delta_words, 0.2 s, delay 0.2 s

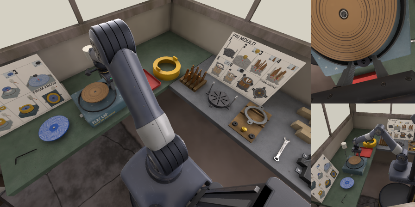R -273 612 555, 0 100 1, -66 -1 75, 43. Base. Camera 714, 0 82 57, 100 0 0

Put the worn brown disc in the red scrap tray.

R left 1 up 44 near 3 tipaway 2 cw 5 tipleft 2 B500500500
